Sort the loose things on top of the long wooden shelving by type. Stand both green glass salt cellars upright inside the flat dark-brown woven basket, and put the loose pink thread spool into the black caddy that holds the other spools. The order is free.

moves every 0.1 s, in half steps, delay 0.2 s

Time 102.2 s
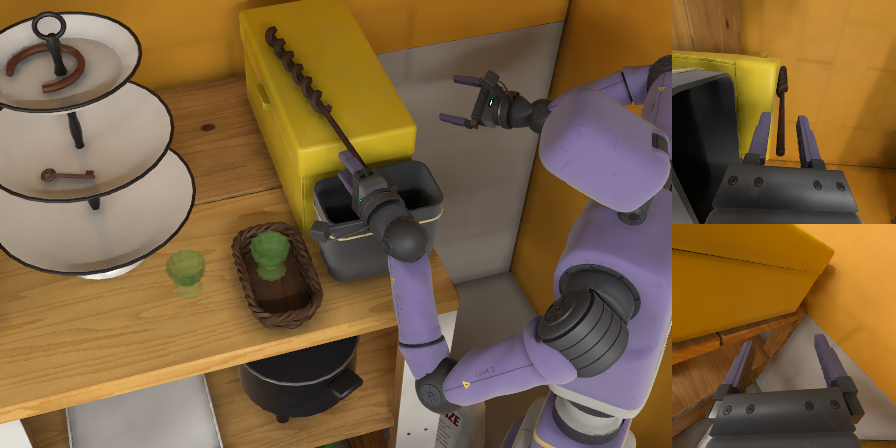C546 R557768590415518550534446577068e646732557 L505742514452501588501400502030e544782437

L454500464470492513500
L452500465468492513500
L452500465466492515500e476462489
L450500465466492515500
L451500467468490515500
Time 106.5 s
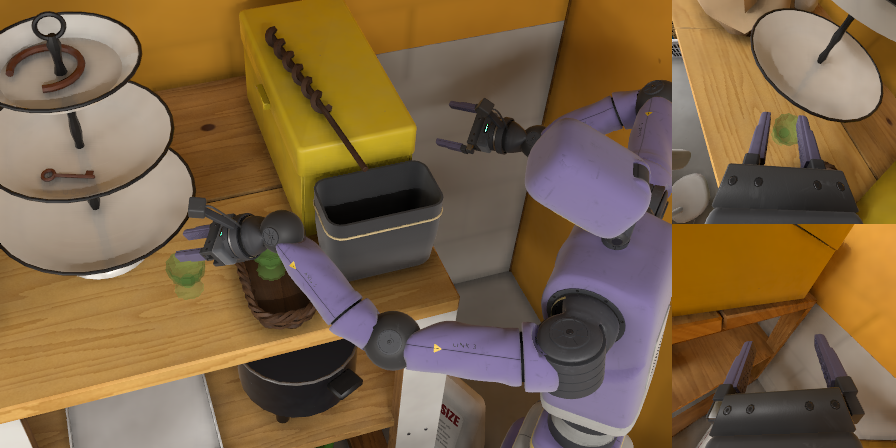C546 R556784590415518550534446577068e645746557 L444762489416546527522483596030e525759440

R504532497e496536503 L503532495e495536505
R504532497e496536503 L503532495e494536503
R504530497e496534501 L505530495e494536503
R506520497e496524501 L505520495e495530505
Re498514498 Le495512507
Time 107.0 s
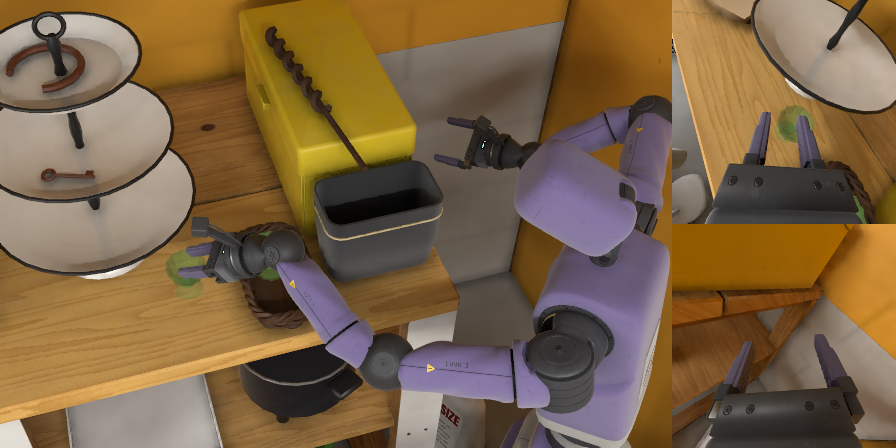C546 R556794590415518550534446577068e644755557 L444772489416546527522483596030e523770439

hold
hold
hold
hold
R501498496 L498506500
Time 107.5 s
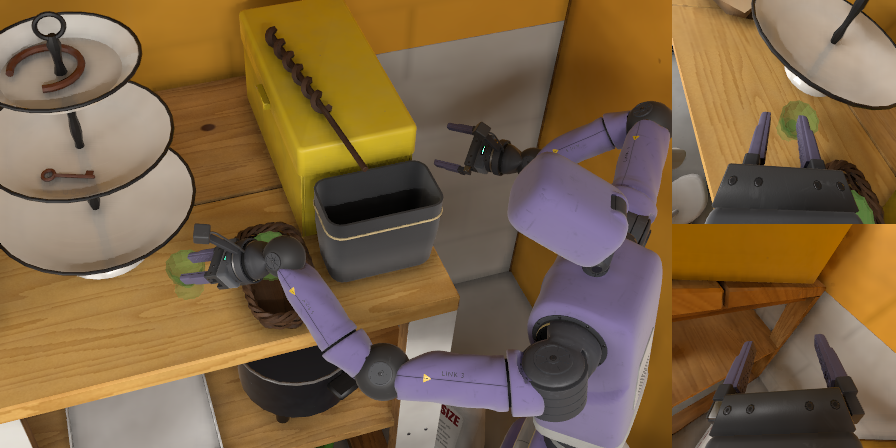C546 R557797590415518550534446577068e643757557 L445775488416546527522483596030e522774439

L492514503500500500497
L485524506
L479532509
L479536507502498500500
L484532504
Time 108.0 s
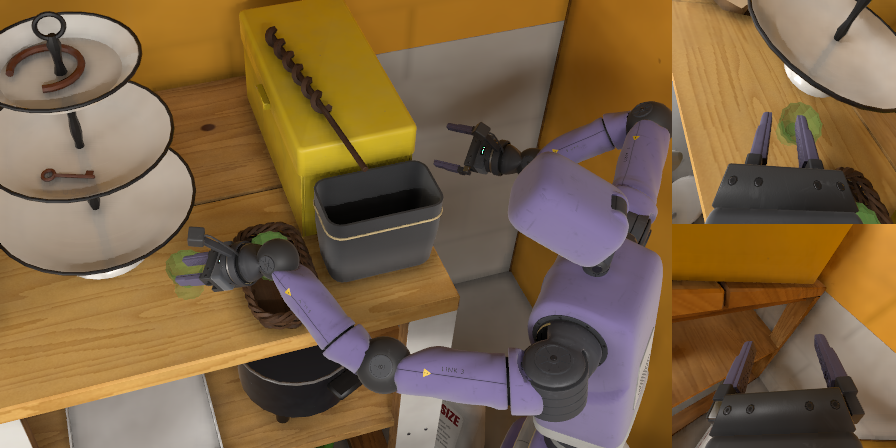C546 R557797590415518550534446577068e643757557 L441779490416546527522483596027e523774442

R504498497 L492522501
L500512498
L503506495500500500497
hold
hold
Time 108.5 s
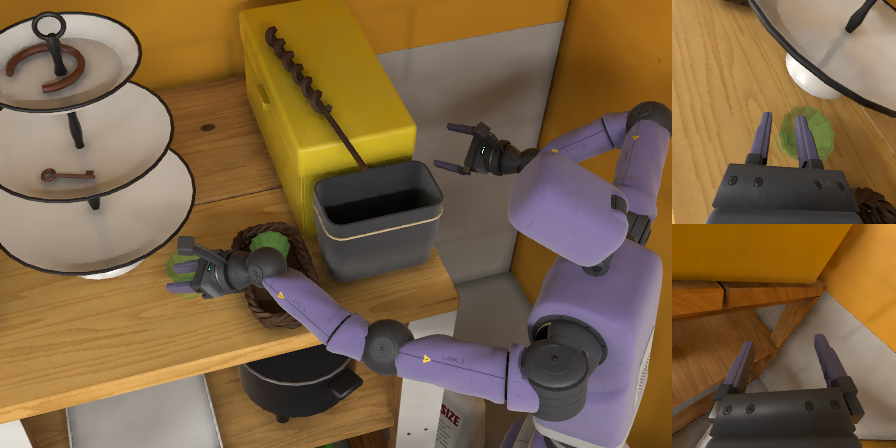C546 R557797590415518550534446577068e643757557 L437785492416546527521482596027e524773448

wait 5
R504498497
L507498493
hold
hold
hold
L508500497500500502476
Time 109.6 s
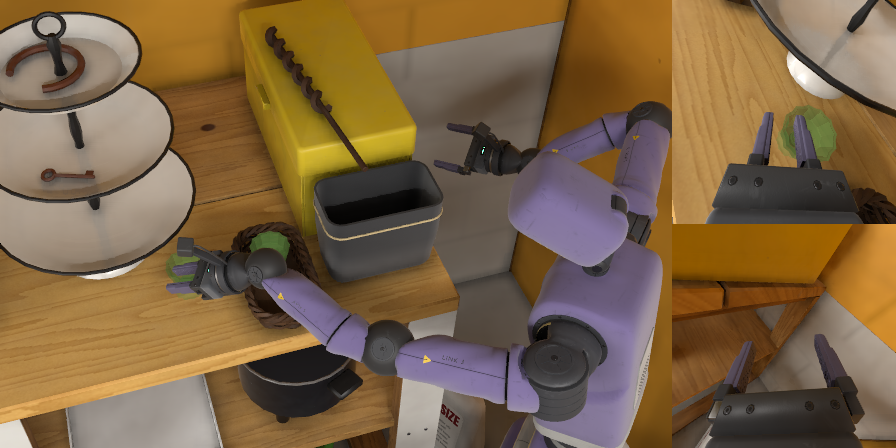C546 R557797590415518550534446577068e643757557 L437786492416547527521482596024e524773448

hold
hold
hold
hold
hold
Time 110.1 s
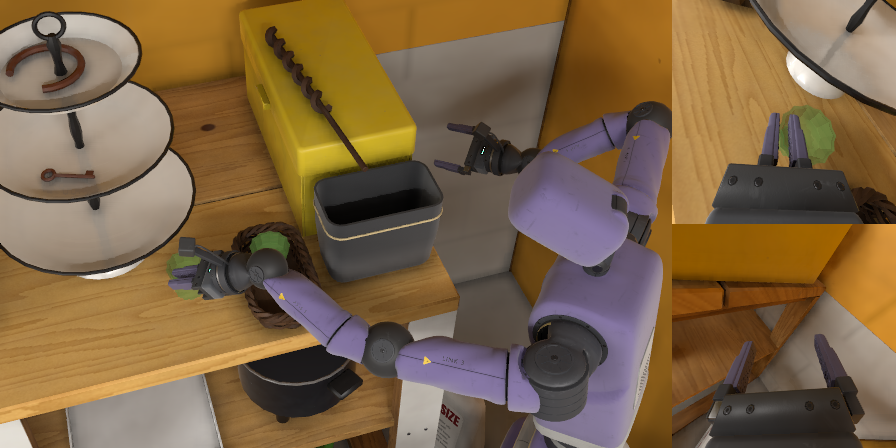C546 R557797590415518550534446577068e643757557 L437785492415546527521483596010e524773448

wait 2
L509494493
L514486488
L524470482
L533454479
L541440476
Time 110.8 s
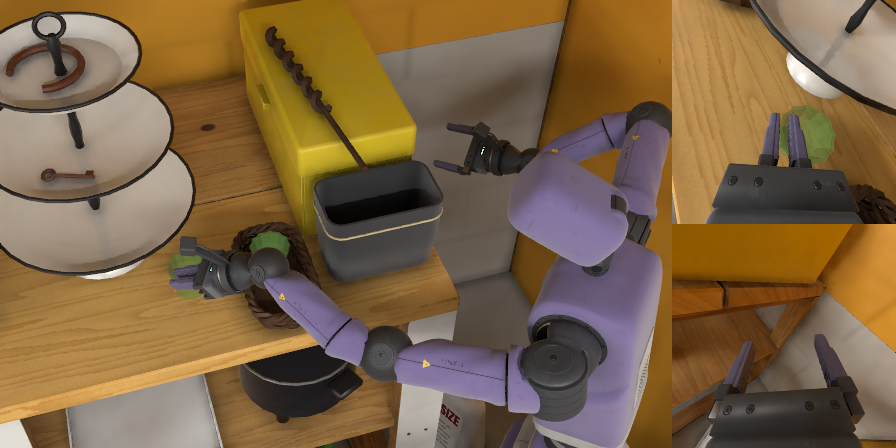C546 R557797590415518550534446577068e643757557 L438784491415546527521483596009e524774446

L545434477500502500500
L554438480500504498500
L564450482502508500500
L579470488502514500500
L590490493500518500500
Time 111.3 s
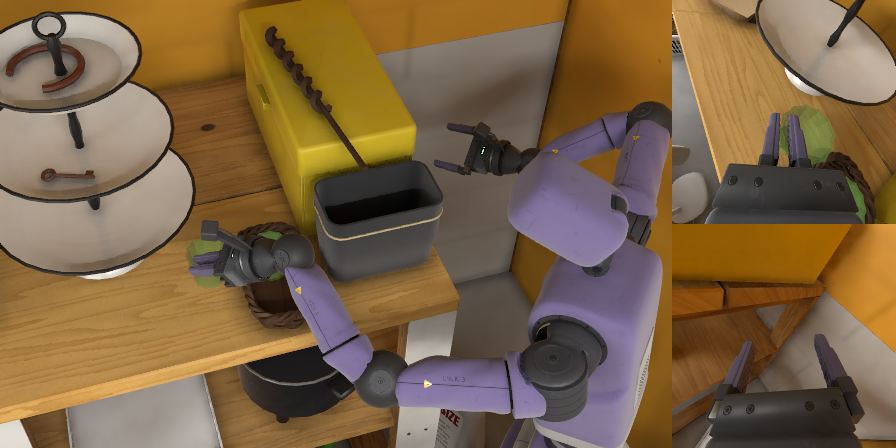C546 R557797590415518550534446577068e643757557 L452768486416546529523483596009e522774432

L590502495500520500500
L582508496500518498500
L560508497500514498500
L538504498500510498500
L518502499
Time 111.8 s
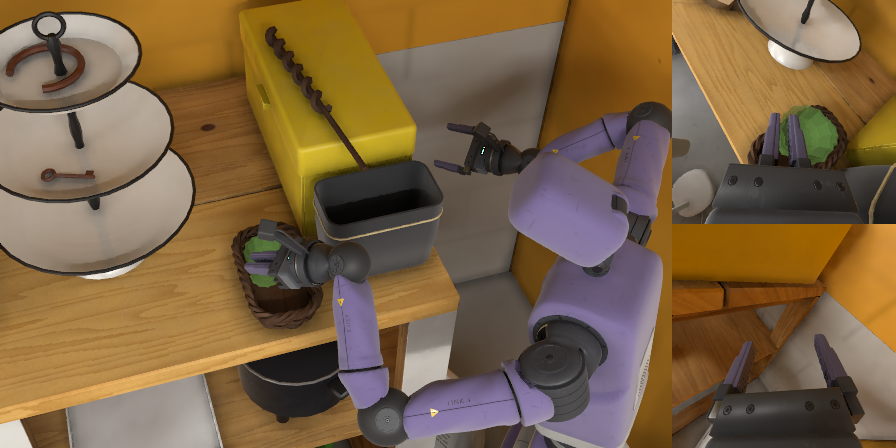C546 R557797590415518550534446577068e643757557 L473767484421545541537483591009e523779422

hold
L502498498
hold
hold
hold
L500498498
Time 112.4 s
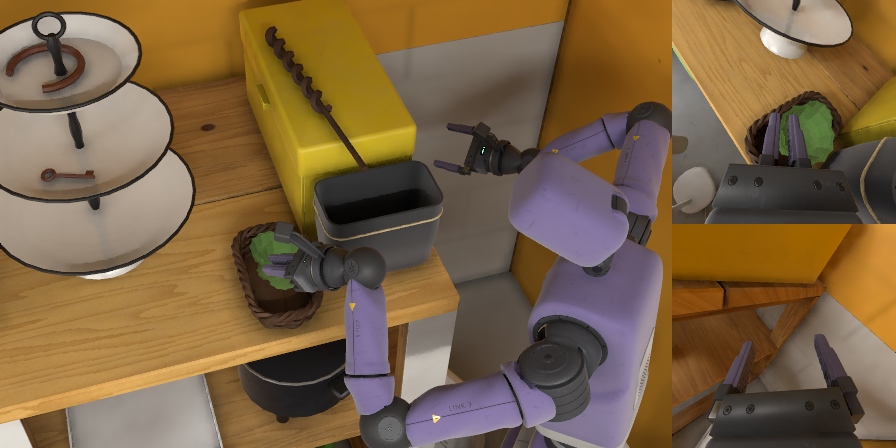C546 R557797590415518550534446577068e643757557 L478767484423546544541483590009e524779420

L498498500
hold
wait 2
L501508496
L502520498
L502534498
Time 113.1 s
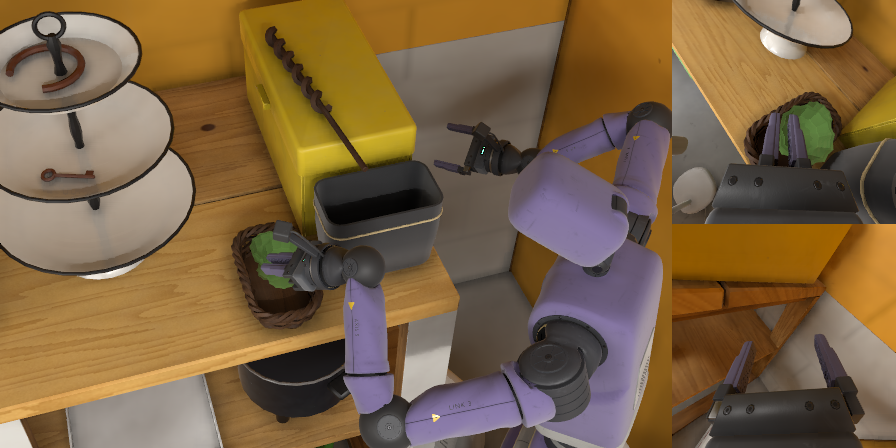C546 R557797590415518550534446577068e643757557 L477767485423546544541483590009e524779420

L502548498
L502550498
L502544498
L502534498
L502524498
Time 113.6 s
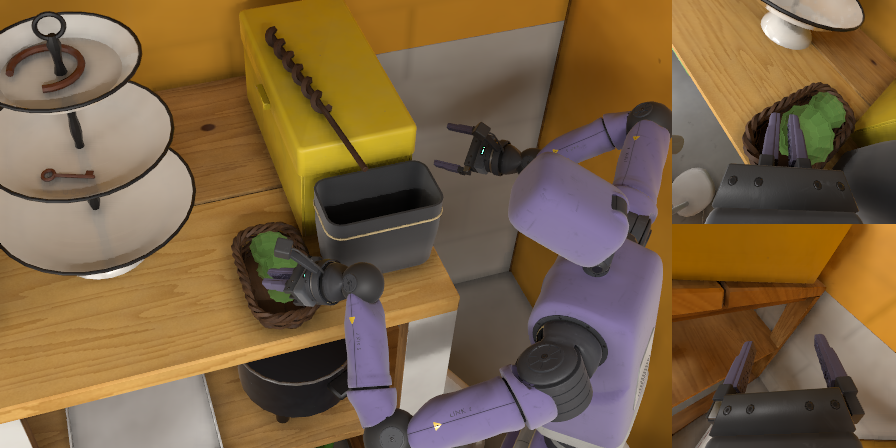C546 R557797590415518550534446577068e643757557 L477779485423546544541483590009e526786417

L502514498
L502508498500500500514
hold
hold
hold
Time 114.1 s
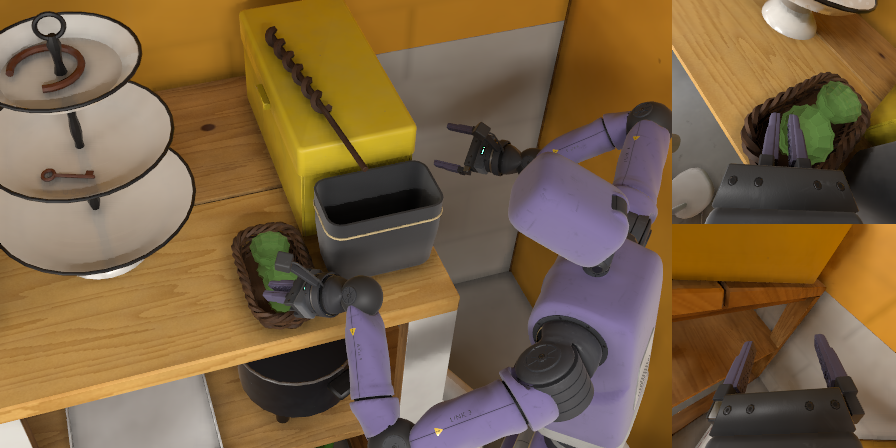C546 R557797590415518550534446577068e643757557 L477784485423546544541483590009e527788416

hold
hold
L505486495
L509472491
L512462484500502498500
